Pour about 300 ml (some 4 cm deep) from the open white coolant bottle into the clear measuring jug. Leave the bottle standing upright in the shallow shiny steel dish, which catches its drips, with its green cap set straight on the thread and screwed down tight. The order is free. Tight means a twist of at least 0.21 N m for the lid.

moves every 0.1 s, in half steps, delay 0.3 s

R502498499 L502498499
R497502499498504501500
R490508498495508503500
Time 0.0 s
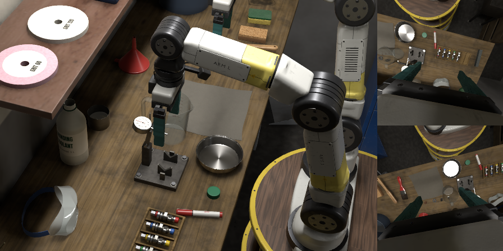C543 R535762626500600500472500404110e619715608 L498765532500600500472500404110e581717509

R478520498489514506500 L505504502500498500500
R467530497486524507500 L512514505500496500500
R453540495478534509500 L521528514500492500500
R437550492471542508500 L529542521500486500500
R427558495466546509500 L539558527500480500500
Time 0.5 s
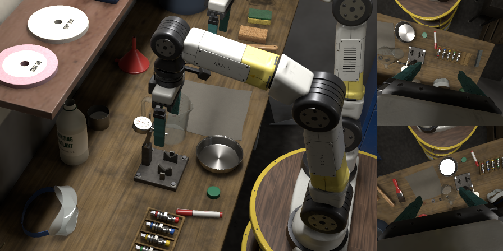C543 R531766626497600494464494407110e617715609 L499765533500600500473500404110e581717509

R424560492463548508500 L547572534501476502460
R422558493461548507500 L554582539501474502460
R419556492459548503500 L555584541500472500460
R416556494457546500500 L555584541500472500460
R411554494456544498500 L554586539500472500500
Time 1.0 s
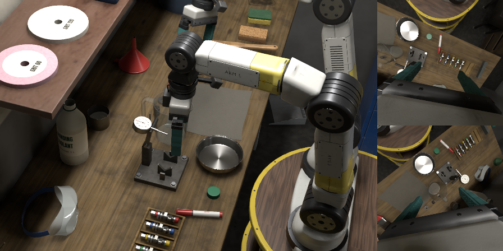C543 R512780624483594469432467435110e607718613 L508781540500600500490500400110e589715507

R409552493453542495500 L554586539502472499500
R409550493452540494500 L554584539502472499500
R407550494452538489500 L552584540500472500500
R407550494451536487500 L552586539501472502500
R407550494448532486500 L547586534503476501500
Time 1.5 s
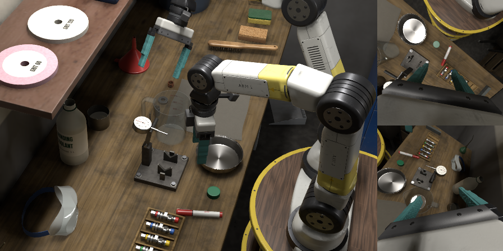C543 R485797623466574441412453491110e585729623 L524808552500600500520500402062e595714506

R409548493447530485500 L539582527502482499500
R409546493447528485500 L527580518500488500500
R410546491449524484500 L516578510500492500500
R418546486453518484500 L509570504
R427544477461514486500 L504556500
